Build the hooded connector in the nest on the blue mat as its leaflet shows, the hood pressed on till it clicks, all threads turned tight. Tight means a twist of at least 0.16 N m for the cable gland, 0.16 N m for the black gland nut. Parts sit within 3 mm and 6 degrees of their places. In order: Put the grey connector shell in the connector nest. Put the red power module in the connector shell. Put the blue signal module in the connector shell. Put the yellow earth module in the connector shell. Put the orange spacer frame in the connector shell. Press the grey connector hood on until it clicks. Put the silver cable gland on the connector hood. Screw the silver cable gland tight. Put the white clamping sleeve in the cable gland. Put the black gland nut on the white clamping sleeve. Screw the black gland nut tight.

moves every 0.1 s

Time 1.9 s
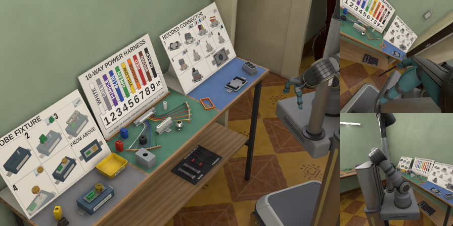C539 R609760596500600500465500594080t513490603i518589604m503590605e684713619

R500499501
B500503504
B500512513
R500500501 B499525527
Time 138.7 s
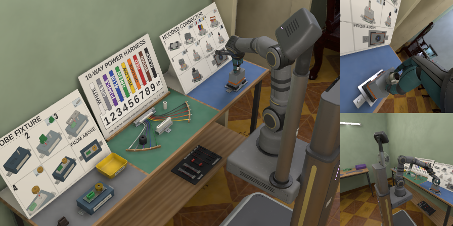C539 R574810717500600499535501594024t513514604i513564605m505536560e601735627

R500500501500448501500
R501499502500453501500m500500501
R501499502500458501500
R501499502500459501500
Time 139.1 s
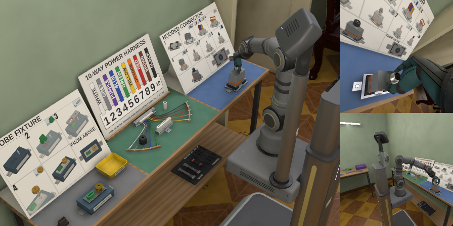C539 R575810717501600499476501597023t513514605i513564605m505536562e606734623

R500499501500457501500
R499499501501455501500
R499499501501450501500
R499499502501444501500
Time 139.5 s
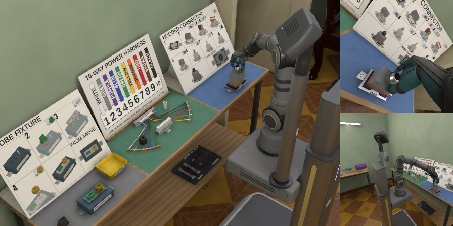C539 R575810717501600499429501571023t513514605i513564605m505536562e603735629

R499499502501438501500
R499500501500434501500
R499500500500433500500
R500501499499433500500
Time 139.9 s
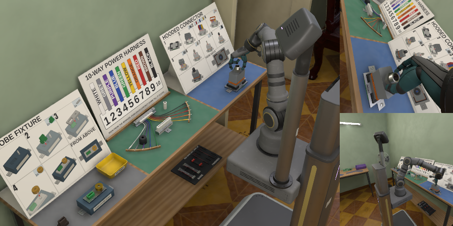C539 R574809718501600501400501500023t513514605i513564605m505536562e595740646

R500501499499438500500
R501501499499445500500
R501501500499459500500
R500500500499477500500
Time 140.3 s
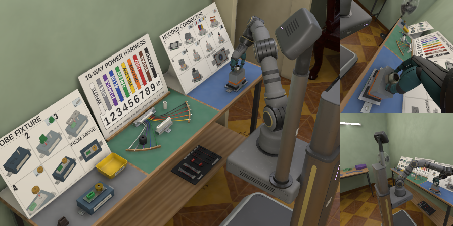C539 R574809717500600501423500436023t513514605i513564605m505536562e592749659

R500500500
hold
hold
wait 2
Rt500503500i500499501
